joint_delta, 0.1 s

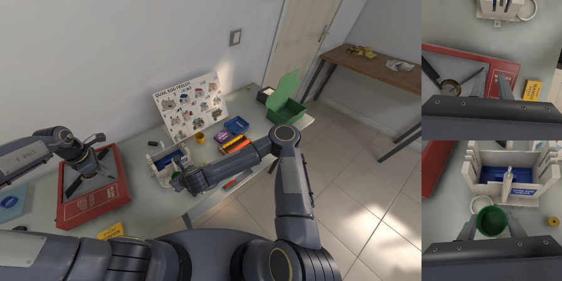R joints 3 81 57 117 51 -61 79, 391 150 886, 44 47 -77, 72 -69 -1, 55. L joints 85 24 64 105 144 -58 -62, 374 423 975, 10 -13 -99, -81 -59 0, 23. Torso joints 541. Base. Camera 50 1 1551, 64 0 -77, 0 -100 0

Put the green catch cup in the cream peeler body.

R440525502452507474525496 B500500500
